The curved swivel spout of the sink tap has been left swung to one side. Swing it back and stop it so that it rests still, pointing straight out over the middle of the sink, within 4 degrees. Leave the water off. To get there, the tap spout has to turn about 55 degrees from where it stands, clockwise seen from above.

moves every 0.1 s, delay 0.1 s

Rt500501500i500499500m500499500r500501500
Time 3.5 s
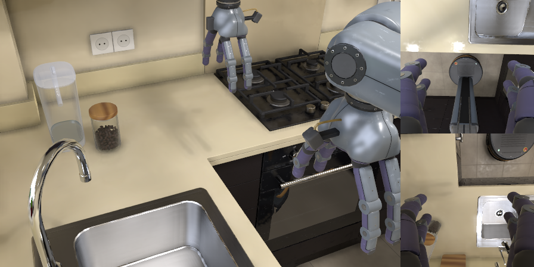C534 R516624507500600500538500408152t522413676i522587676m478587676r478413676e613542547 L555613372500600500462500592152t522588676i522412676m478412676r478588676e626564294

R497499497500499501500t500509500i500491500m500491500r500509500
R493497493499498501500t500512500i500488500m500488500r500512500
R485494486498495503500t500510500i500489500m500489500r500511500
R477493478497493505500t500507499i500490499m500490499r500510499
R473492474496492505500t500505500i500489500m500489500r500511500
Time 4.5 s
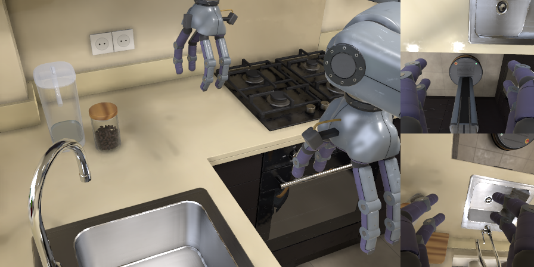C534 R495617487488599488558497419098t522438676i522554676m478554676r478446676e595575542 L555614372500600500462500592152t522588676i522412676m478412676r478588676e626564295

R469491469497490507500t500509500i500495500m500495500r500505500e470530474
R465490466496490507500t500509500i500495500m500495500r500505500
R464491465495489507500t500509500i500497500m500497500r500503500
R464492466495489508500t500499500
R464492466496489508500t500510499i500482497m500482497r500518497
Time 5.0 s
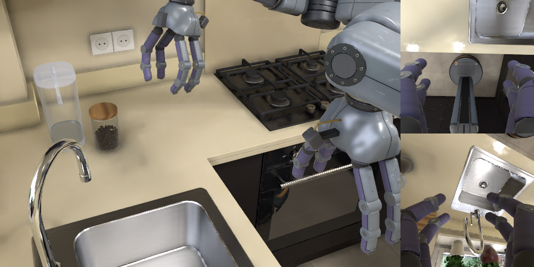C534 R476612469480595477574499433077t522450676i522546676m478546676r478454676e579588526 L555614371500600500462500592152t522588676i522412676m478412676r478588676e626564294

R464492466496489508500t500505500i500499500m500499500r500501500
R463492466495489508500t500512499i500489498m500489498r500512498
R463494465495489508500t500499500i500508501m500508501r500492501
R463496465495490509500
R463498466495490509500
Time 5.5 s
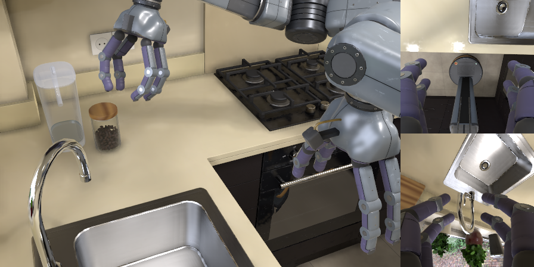C534 R453608447474589462587505452069t522456676i522543676m478543676r478457676e565588506 L555614371500600500462500592152t522588676i522412676m478412676r478588676e626564295

R464500466495489508500
R465502466495490508500
R468506469495491508500
R474510474496492507500
R482512482497495505500
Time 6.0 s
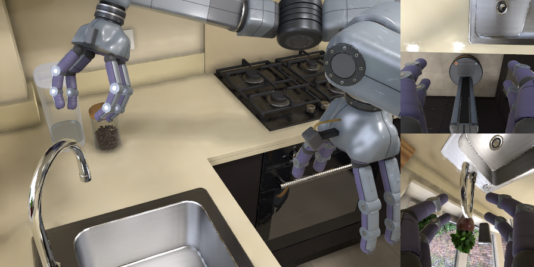C534 R438610430473582450594512468071t522455676i522545676m478545676r478455676e556582486 L555614371500600500462500592152t522588676i522412676m478412676r478588676e626564295

R490511491498497504500
R496507498
hold
hold
hold
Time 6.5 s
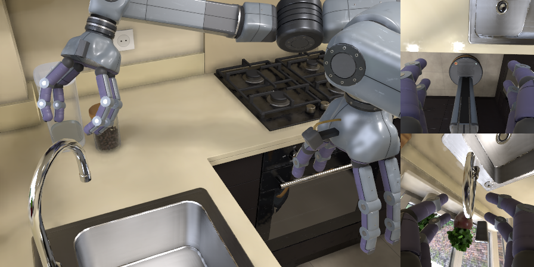C534 R436612427471581448594514470071t522455676i522545676m478545676r478455676e556582483 L555613372500600500462500592152t522588676i522412676m478412676r478588676e626564295

R498506497t500505500i500495500m500495500r500505500
R495512493t500512500i500488500m500488500r500512500
R494516491t500512500i500488500m500488500r500512500
R494516490500501500500t500512500i500488500m500488500r500512500
R495514491t500512500i500488500m500488500r500512500
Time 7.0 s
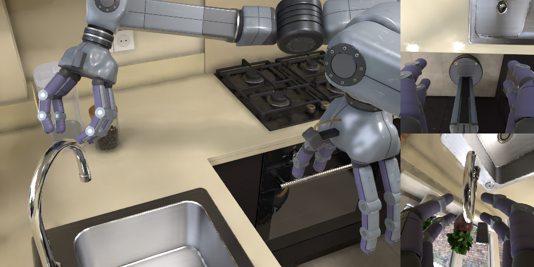C534 R433619424471581448594514469045t522468676i522532676m478532676r478467676e555582479 L555614371500600500462500592152t522588676i522412676m478412676r478588676e626564294

R497511493t500512500i500488500m500488500r500512500
R498507496t500501499i500497499m500497499r500503499
R499503498t500505498i500491497m500491497r500509497
R500501499t500501500i500499500m500499500r500501500
Rt500506500i500493499m500493499r500507499
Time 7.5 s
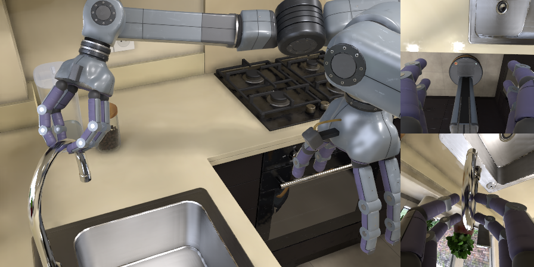C534 R432622421471581448594514469022t522479675i522521675m478521675r478480675e555581476 L555614372500600500462500592152t522588676i522412676m478412676r478588676e626564295

R500500500t500508497i500488496m500488496r500512496
Rt500511496i500484494m500484494r500516494
hold
R503499499500503500500t500509497r500514495
R507499498500505500500
R512499497500509500500
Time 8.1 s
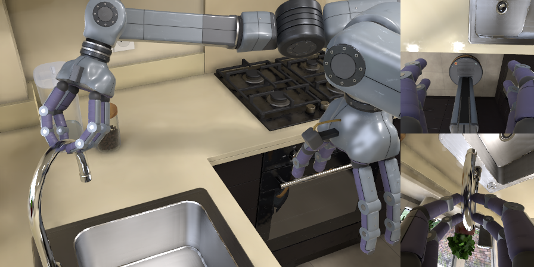C534 R433623421469581450593514465018t522481675i522518674m478519674r478482674e556585479 L555614371500600500462500592152t522588676i522412676m478412676r478588676e626564295

R517499494500513500500e512529525
R522499491500515500500
R523499489500517500500
R522499487500518500500
R521499486499518499500
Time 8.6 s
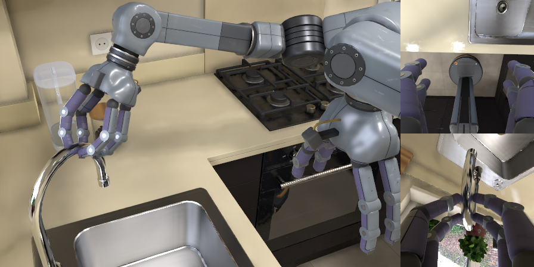C534 R443623417455581462578515440018t522481675i522518674m478518674r478481675e562597492 L555614372500600500462500592152t522588676i522412676m478412676r478588676e626564295

R521499484499517499500
R519500483500517499500
R518500481500518499500
R517500480500518500500
R515500479500517500500
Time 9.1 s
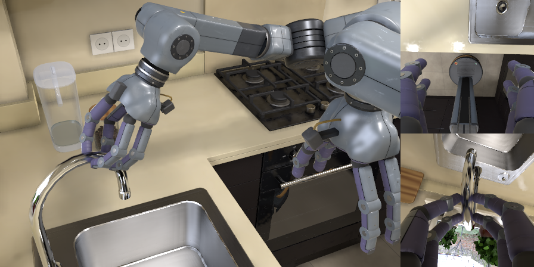C534 R453623408445580479554515417018t522481675i522518674m478518674r478481675e563599493 L555614372500600500462500592152t522588676i522412676m478412676r478588676e626564295

R513500480500517499500
R511499481500515500500
R508499484500513500500
R506499488500509500500
R503499492500506500500
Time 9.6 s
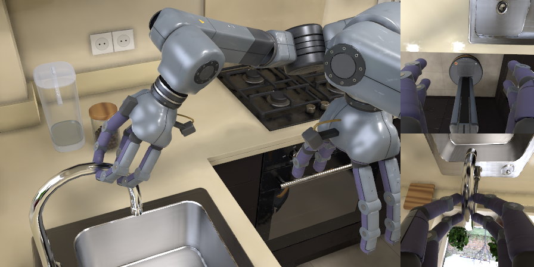C534 R458622400441580494530515406018t522481675i522518674m478518674r478481675e561599484 L555614371500600500462500592152t522588676i522412676m478412676r478588676e626564295

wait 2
R500499500
hold
Rt500507497i500490496m500490496r500511496
R501499500t500502499i500497499m500496499r500504499
R501498500t500499500i500501500m500501500r500499500
R502497500t500498500i500502500m500502500r500498500
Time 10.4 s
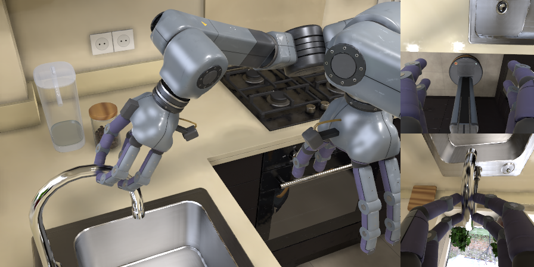C534 R459622399441581495528515405020t522480675i522519675m478519675r478480675e560599483 L555614371500600500462500592152t522588676i522412676m478412676r478588676e626564295

R504494500t500497500i500503500m500503500r500497500
R509488501t500496500i500504500m500504500r500496500
R514482501t500488501i500512501m500512501r500488501
R518476502t500480501i500520501m500520501r500480501
R521471502t500475501i500526501m500526501r500474501
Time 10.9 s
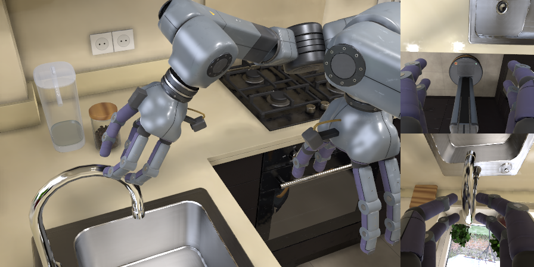C534 R465613399441580495528515405055t522462676i522536676m478536676r478464676e560598485 L555614371500600500462500592152t522588676i522412676m478412676r478588676e626564295

R521471502t500474500i500528500m500528500r500472500
R519474502500500499500t500474500i500528500m500528500r500472500
R514482501t500474500i500528500m500528500r500473500
R509489500t500473499i500527499m500527499r500473499
R504495500t500483500i500520499m500520499r500480499
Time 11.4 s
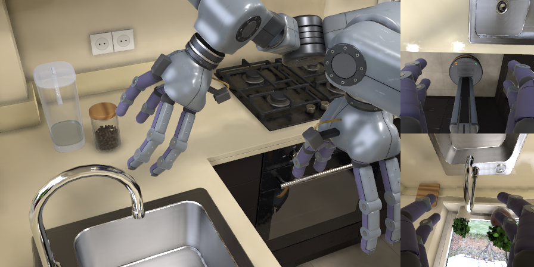C534 R473603400441581495528514405136t522422676i522577676m478577677r478423677e560595488 L555614372500600500462500592152t522588676i522412676m478412676r478588676e626564295

Rt500491499
Rt500497500
hold
hold
hold
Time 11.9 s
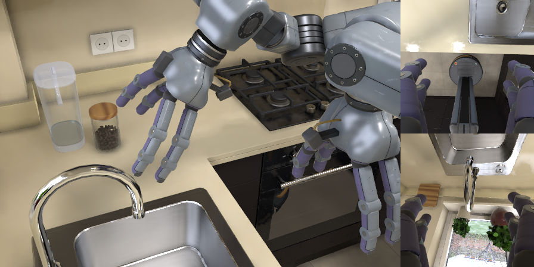C534 R473602400441581495528514405152t522412676i522588676m478588676r478412676e560594488 L555614371500600500462500592152t522588676i522412676m478412676r478588676e626564295

hold
hold
hold
hold
hold
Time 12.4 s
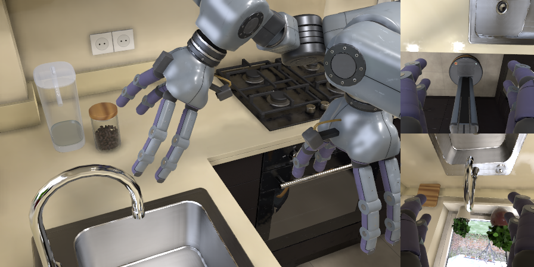C534 R473602400441581495528514405152t522412676i522588676m478588676r478412676e560594488 L555614371500600500462500592152t522588676i522412676m478412676r478588676e626564295

hold
hold
hold
hold
hold
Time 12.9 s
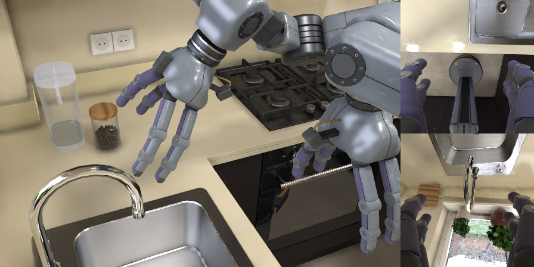C534 R473602400441581495528514405152t522412676i522588676m478588676r478412676e560594488 L555614371500600500462500592152t522588676i522412676m478412676r478588676e626564295

done
